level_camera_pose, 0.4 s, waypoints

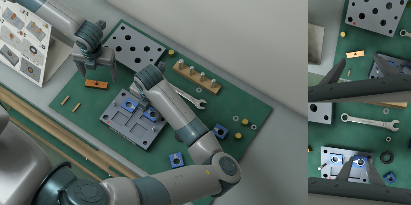R -47 1581 657, 1 100 0, 82 0 -58, 45. L -229 1552 788, 0 100 0, 98 0 -19, 98. Base. Camera 1658, -2 92 40, 100 3 0
R488895414501600500582500442045 L443888447500600500598500481098 B500500500

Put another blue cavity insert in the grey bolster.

R485895414500600500582500442035 L438898448500600500598500482098
